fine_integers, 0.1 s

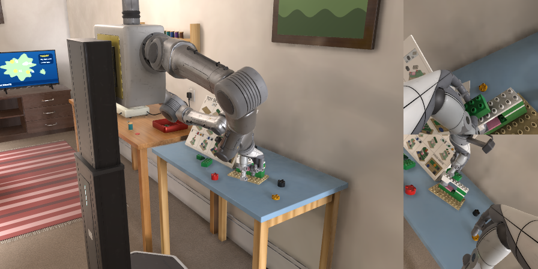R 330 -360 112, 0 0 -100, 95 30 0, 24, tips 15 23 122, 17 79 123, 7 47 80, -11 44 71. L 511 -128 98, 0 0 -100, -93 -36 0, 14, tips 16 -29 122, 19 -70 123, 7 -48 68, -11 -47 60. Base. Camera -511 -1299 687, 53 79 -31, 83 -56 -1
33023,-35998,11175,-18567,-25274,0,2397,1511,2266,12206,1694,7856,12327,684,4710,7983,-1067,4354,7109,51094,-12774,9844,25870,-17776,15,1404,1619,-2908,12172,1863,-7030,12307,682,-4833,6774,-1086,-4705,6010,0,0,0

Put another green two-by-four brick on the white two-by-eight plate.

33036,-36009,11167,-18568,-25277,1,2395,1518,2287,12208,1694,7791,12331,686,4698,7950,-1068,4362,7043,50628,-12604,9584,25952,-17668,-8,5,1819,-5106,11472,2208,-4856,11286,683,-4818,6748,-1085,-4711,6009,6,2,0
